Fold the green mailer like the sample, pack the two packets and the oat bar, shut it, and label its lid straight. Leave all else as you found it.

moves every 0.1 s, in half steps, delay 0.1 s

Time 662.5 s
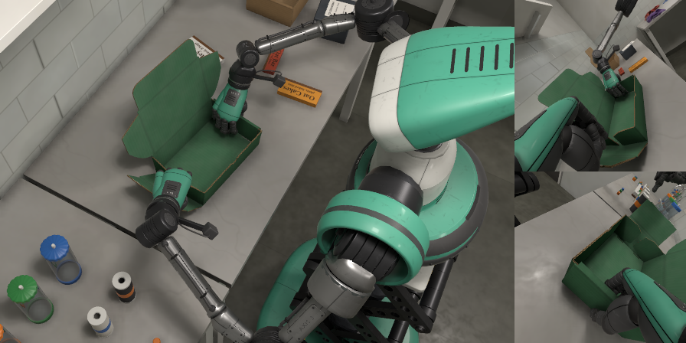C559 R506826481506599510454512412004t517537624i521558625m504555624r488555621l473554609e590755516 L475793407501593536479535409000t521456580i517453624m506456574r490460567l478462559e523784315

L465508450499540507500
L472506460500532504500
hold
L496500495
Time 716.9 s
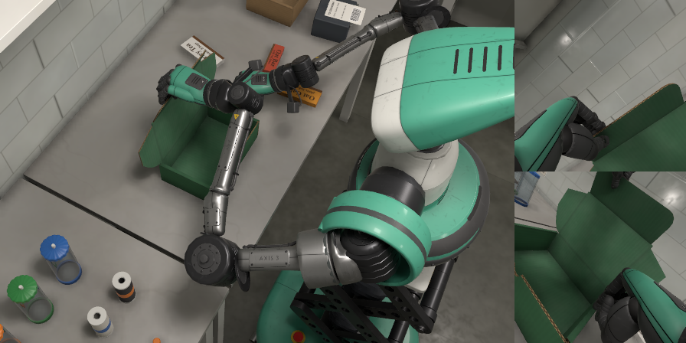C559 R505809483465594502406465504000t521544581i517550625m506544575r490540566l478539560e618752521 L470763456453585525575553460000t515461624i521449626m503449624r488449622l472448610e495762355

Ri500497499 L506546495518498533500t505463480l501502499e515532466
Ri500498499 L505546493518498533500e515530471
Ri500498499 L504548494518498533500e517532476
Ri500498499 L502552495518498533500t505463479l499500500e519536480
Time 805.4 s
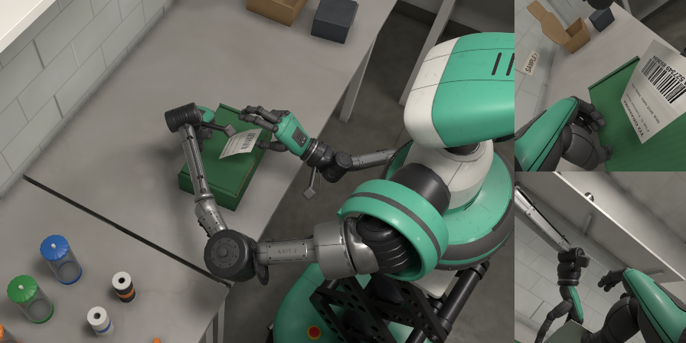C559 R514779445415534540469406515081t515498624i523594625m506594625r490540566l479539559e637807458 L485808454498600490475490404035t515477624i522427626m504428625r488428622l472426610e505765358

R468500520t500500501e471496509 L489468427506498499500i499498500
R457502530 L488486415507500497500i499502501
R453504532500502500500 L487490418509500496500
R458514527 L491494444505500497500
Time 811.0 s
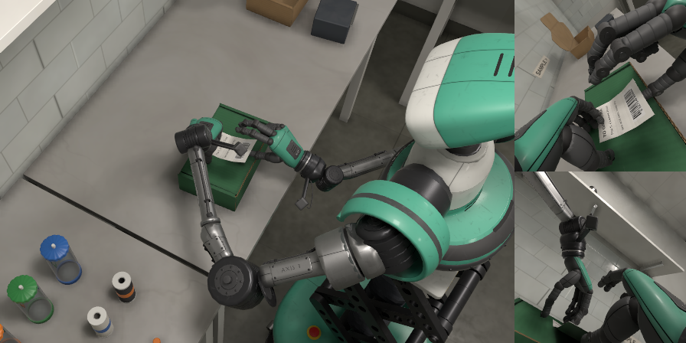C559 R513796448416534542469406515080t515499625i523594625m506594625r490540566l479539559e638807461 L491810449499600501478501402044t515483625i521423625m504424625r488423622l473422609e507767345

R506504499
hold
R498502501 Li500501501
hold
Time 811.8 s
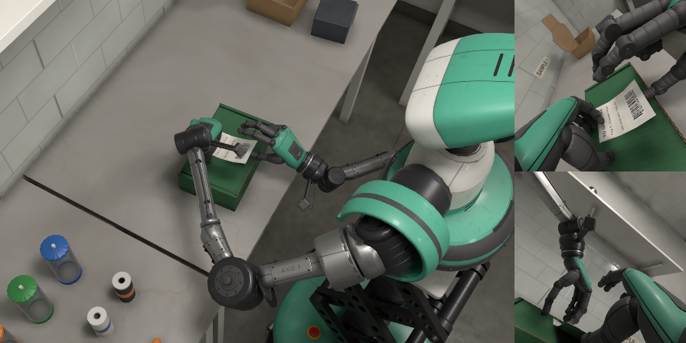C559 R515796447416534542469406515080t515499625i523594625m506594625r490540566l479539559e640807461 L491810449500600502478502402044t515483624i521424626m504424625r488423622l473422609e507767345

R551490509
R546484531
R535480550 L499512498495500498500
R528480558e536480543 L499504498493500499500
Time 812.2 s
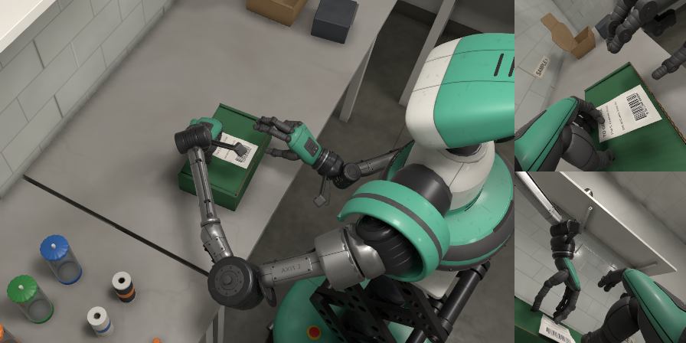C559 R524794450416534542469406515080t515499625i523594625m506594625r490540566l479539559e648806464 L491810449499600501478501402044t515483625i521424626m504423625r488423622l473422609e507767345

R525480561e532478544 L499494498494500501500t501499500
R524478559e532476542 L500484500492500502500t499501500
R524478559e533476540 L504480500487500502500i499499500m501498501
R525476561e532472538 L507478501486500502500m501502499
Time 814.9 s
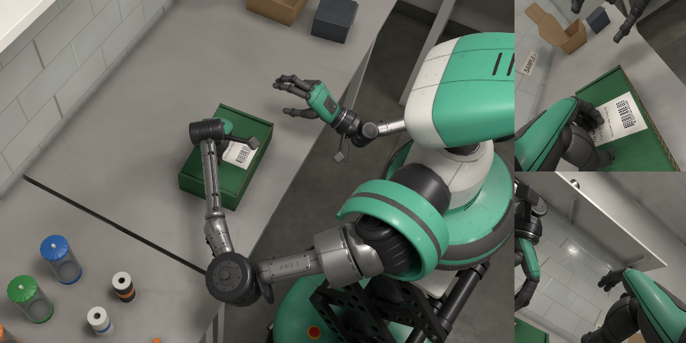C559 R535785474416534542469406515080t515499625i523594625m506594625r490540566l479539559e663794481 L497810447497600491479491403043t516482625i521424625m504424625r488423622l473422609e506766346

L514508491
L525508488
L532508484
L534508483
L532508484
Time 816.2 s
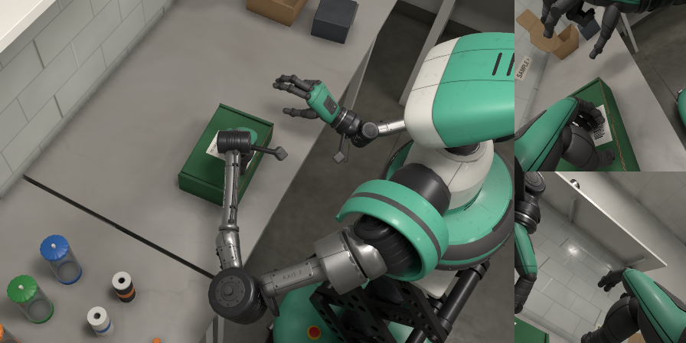C559 R535785474416534542469406515080t515499625i523594625m506594625r490540566l479539559e663794481 L513809440497599490478490403044t516482625i522423626m504423626r488423622l473422609e508765338

L466446421t500513500i499488500m500488500r500487500l500487499
L457450403t500516500i499485500m500485500r500485500l500485497
L456450399m500490499
L457450401
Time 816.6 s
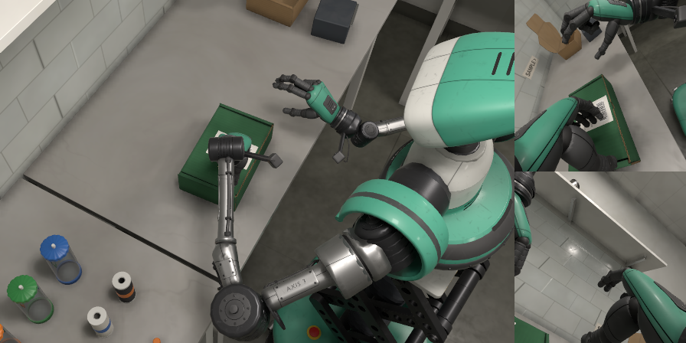C559 R535785474416534542469406515080t515499625i523594625m506594625r490540566l479539559e663794481 L507798427497599490478490403069t515495625i521411626m504411626r488410622l472408608e509757326

L460452408
L473468440
R500500500 Ll499498499
L498498496
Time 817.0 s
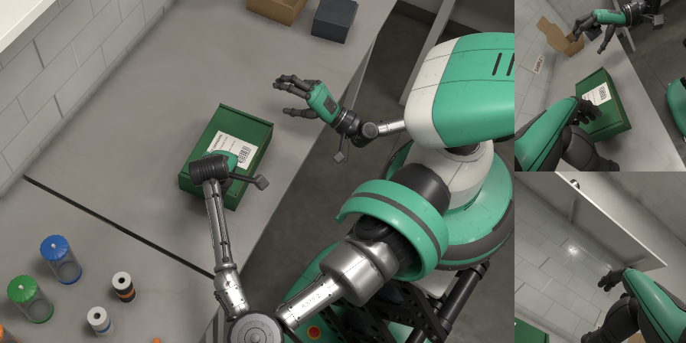C559 R535785474416534542469406515080t515499625i523594625m506594625r490540566l479539559e663794481 L499789410497600491479490403080t515501625i521406626m504406625r488406622l473406608e515745311

L498500501
hold
hold
hold
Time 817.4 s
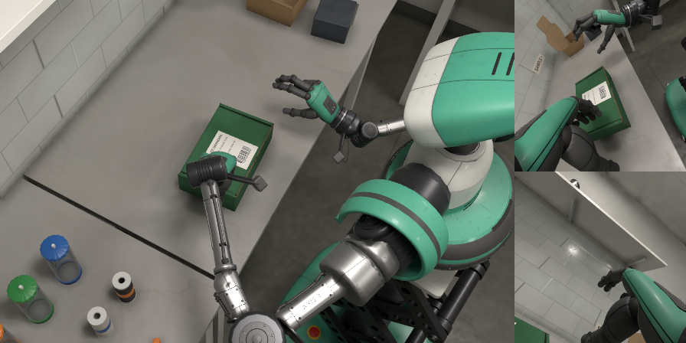C559 R535785474416534542469406515080t515499625i523594625m506594625r490540566l479539559e663794481 L499789409498599490478490403080t515501625i521406626m504406625r488406622l473408608e515745311

hold
hold
hold
hold
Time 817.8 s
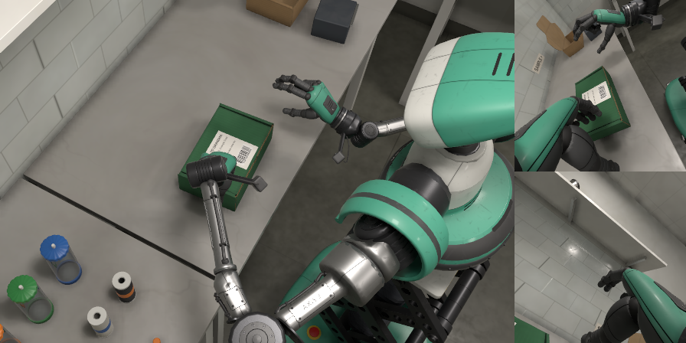C559 R535785474416534542469406515080t515499625i523594625m506594625r490540566l479539559e663794481 L499789409498599490478490403080t515501625i521406626m504406625r488406622l473408608e515745311

hold
hold
hold
hold
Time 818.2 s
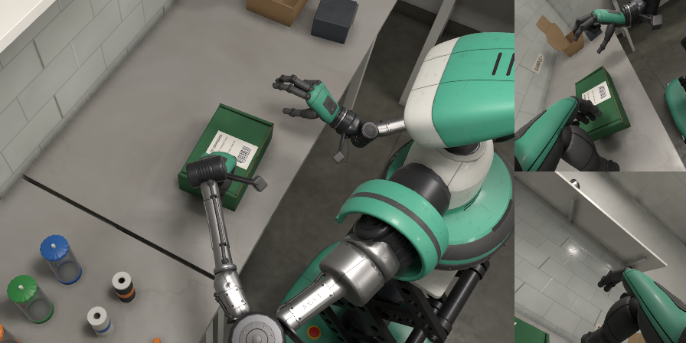C559 R535785474416534542469406515080t515499625i523594625m506594625r490540566l479539559e663794481 L499789409498599490478490403080t515501625i521406626m504406625r488406622l473408608e515745311

done
